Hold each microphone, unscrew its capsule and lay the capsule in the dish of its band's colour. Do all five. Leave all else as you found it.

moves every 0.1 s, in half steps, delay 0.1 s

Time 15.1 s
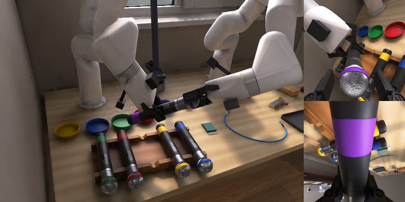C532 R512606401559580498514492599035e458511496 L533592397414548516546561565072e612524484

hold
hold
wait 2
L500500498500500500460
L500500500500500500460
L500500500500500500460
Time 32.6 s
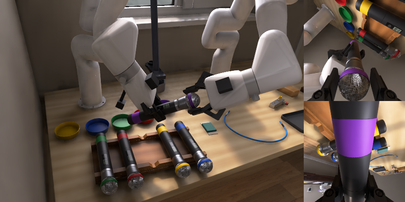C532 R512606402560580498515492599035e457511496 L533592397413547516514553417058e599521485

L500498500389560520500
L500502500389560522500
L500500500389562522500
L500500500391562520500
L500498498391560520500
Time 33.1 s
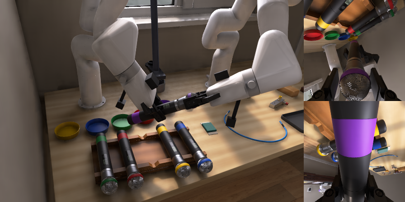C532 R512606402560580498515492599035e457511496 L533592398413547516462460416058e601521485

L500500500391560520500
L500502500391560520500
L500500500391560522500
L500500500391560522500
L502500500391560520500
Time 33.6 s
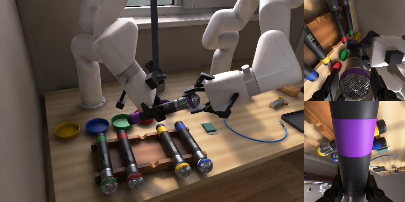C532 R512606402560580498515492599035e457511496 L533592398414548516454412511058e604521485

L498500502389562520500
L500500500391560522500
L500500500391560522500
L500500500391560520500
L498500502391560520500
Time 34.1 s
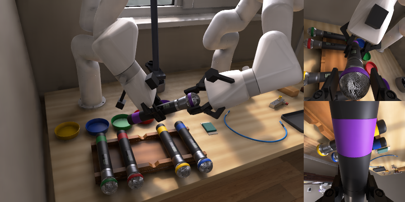C532 R512606402560580498515492599035e457511496 L533592397413548516497464593058e607522484

L502502500391560520500
L502500498391560520500
L498498500399556520500
L500500500435536513500
L502502500473516506500
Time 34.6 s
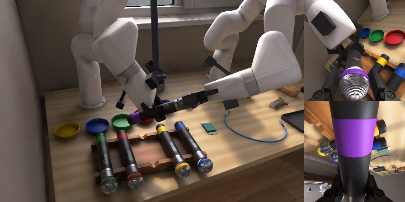C532 R512606402560580498515492599035e457511496 L533592398414548516544555571058e611524484

hold
hold
hold
L502500498506496499460
L500500500517490497460
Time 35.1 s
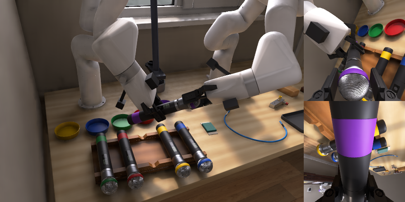C532 R512606402560580498515492599035e457511496 L533592398414548517547564561058e612524484

L500500500550472490460
L498498502586452484460
L500500500605442479460
L500500500609440478490
L500500500611440478490
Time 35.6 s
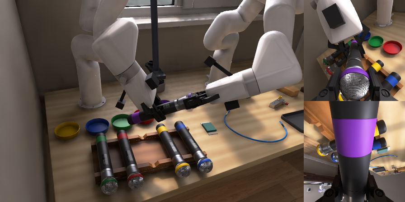C532 R512606402560580498514492599035e457511496 L533592398414548516528519594047e609523484

L500500500611440480490
L500500500609440480500
L500500500609440480500
L500500500609440478500
L500500500611440478500
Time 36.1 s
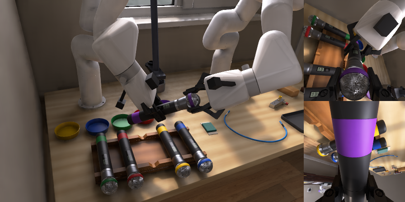C532 R512606402559580498515492599035e457511496 L533592397414548516474430567046e606522484

L500500500609440480500
L500500500609440480500
L500500500609440478500
L500500500609440478500
L500500500609438478500
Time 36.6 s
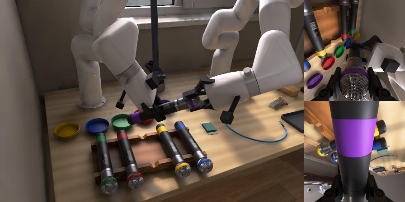C532 R512606402559580498515492599035e457511496 L533592397414548517450421464046e602521485

L500502500611438480500
L500500500609438480500
L502500500609440480500
L502498500609440478500
L502500498609440480500
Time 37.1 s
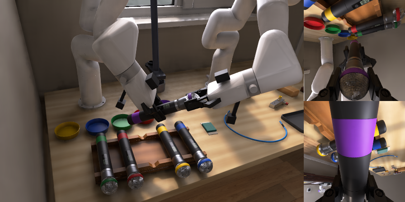C532 R513606402559580498514492599035e457511496 L533592398414548516482502402046e600521485

L502498498609440478500
L504498499609440478500
L504498499609438478500
L504500499603444481500
L504500499567464487500
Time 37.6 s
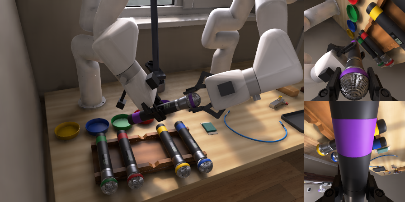C532 R513606402560580498514492599035e457511496 L534591397414548516535580451046e598520485

hold
L504498501504496499500
L504500501
hold
hold
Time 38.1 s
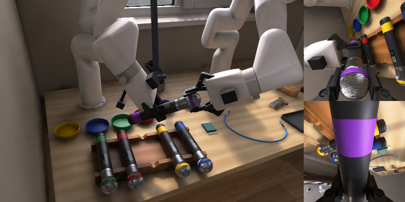C532 R513606402560580498514492599035e457511496 L534591398414548516545588483046e597520485

L500500498494504501510
L498502500483510503500
L498502500448528509500
L500502500414548516500
L498500502393560521500
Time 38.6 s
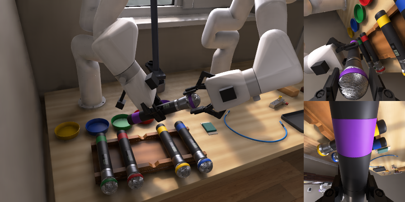C532 R512606401560580498515492599035e457511496 L534592397414548516537582457056e597520485

L498500502391560522500
L500500500391560522500
L500500500391560520500
L500500500389560520500
L500498500389560522500
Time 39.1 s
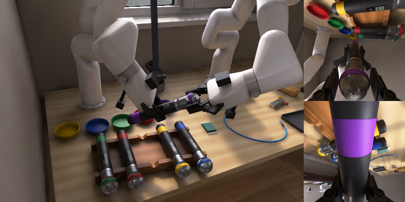C532 R512606402560580498515492599035e457511496 L534592397414548516486508401057e599521485

L500498500391560520500
L500500500391560520500
L498500502391560520500
L500502500391560522500
L502500498391560522500
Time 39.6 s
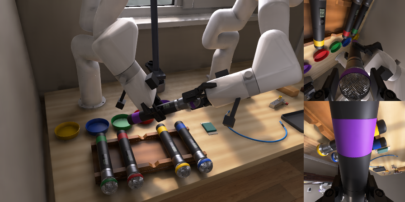C532 R512606402560580498515492599035e457511496 L533592398414548516450425457057e602521485

L500500500391560520500
L500498500391560520500
L500500500391560520500
L502502500391560522500
L500500500391560522500
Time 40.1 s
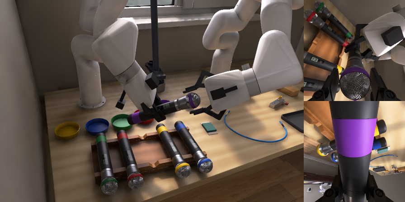C532 R512606402560580498515492599035e457511496 L534592397414548516471426561057e605522485

L500500500389562520500
L500500500389560520500
L498500500391560522500
L500502500391560522500
L500500500391560520500
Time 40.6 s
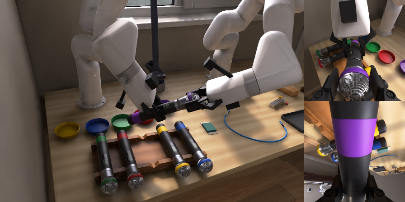C532 R512606402560580498515492599035e457511496 L533592397413547516524511596057e609523484

L500498500395558519500
L500502502433538513500
hold
hold
hold
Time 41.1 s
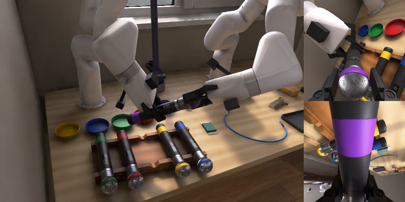C532 R512606402560580498515492599035e457511496 L533592398414547516547564561057e612524484

hold
L500500500504498499460
L500500500515492496460
L500498500550472490460
L500498498584452484500
L500500498603444481460
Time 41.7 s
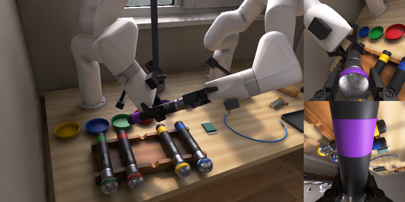C532 R512606402560580498515492599035e457511496 L533592398414548516543552574051e611524484

L500502500607442479490
L502502500607442479490
L500500500607440477490
L500500500609440478500
L500500500609440480500
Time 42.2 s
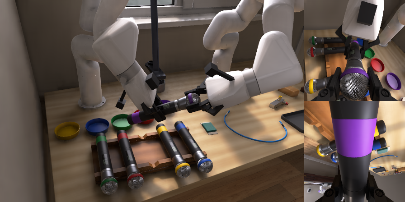C532 R513606402559581498514492599035e457511496 L533592397414547516497463593046e607522484

L500502502607440479500
L500500500607442479500
L500500500607442479500
L500500500607440479500
L500500502607440479500
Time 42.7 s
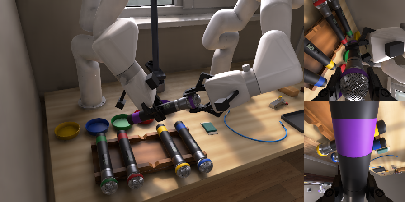C532 R513606402559581498514492599035e457511496 L534592397414547516454412512046e604522484

L500500500607442479500
L500500500609440480500
L500500500609440480500
L500500500609440480500
L500500500607440479500
